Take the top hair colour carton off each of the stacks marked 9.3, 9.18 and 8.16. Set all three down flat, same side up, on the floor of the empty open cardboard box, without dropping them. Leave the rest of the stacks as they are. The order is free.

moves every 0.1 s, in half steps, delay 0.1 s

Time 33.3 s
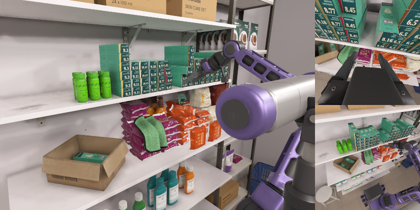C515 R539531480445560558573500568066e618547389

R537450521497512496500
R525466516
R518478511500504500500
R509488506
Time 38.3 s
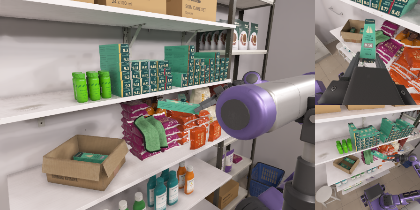C515 R534563452416552516519500598043e644573392

R395518483501502504500
R395514483
R397512481501504504500
R400512478
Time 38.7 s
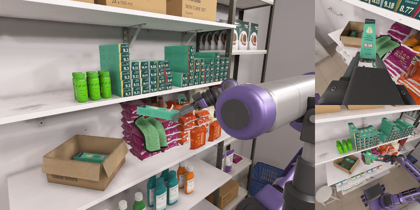C515 R511568448416551517520500598043e635564396

R415510480
R430510487500502502500
R451508491500502500500
R466506494500502500500
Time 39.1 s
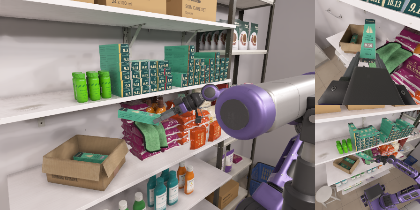C515 R493571444416550518521500598043e625555398

R484502499
hold
hold
R485502497500500500500
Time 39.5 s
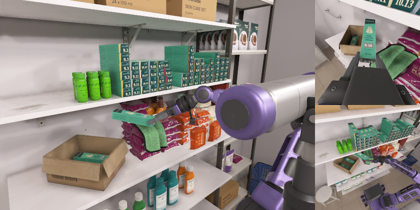C515 R490571444416550519522500598043e623554398

R466508494
R446516494500500498500
R434524494499500496500
R417530493498500492500
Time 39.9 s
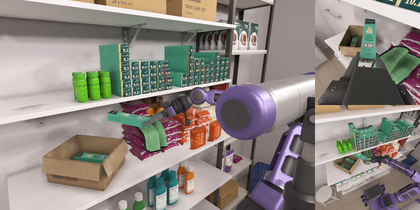C515 R481574443417552519522500598043e614549399

R407536493498500490500
R402544490498500490500
R404548488498500488500
R410552489497500484500
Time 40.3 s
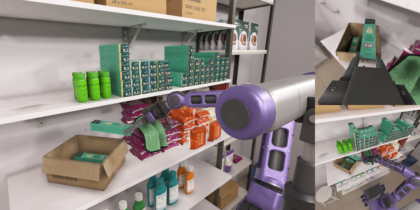C515 R461583441421559517521500598043e591541402

R416554488497502484500
R425560490497502482500
R431566493496500480500e406514528
R441568499496500480500e415524537
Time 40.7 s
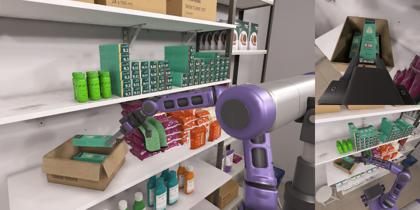C515 R443595439430570516522500598043e568540405

R449568502496502480500e423528533
R464564501497502482500e436526528
R478558502497500486500e453522521
R494546501497500484500
